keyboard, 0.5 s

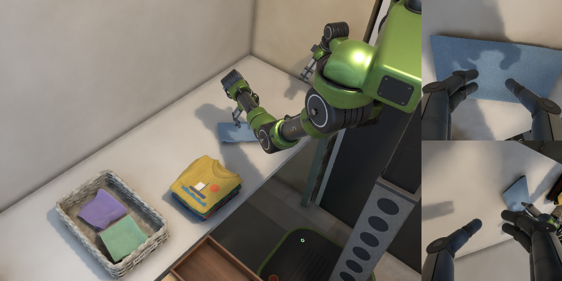R 419 1038 1405, -48 85 -23, -35 -43 -83, 30, tips 0 -24 146, 12 23 147, -12 23 147. L 161 1173 1249, -2 100 -1, 100 2 9, 41, tips 0 30 146, 12 -29 147, -12 -29 147. Base. Camera 2050, 1 72 70, 100 -1 0

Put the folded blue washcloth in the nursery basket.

L> f7 w2 z4 thumb 0 3 0 index 0 -3 0 middle 0 -3 0
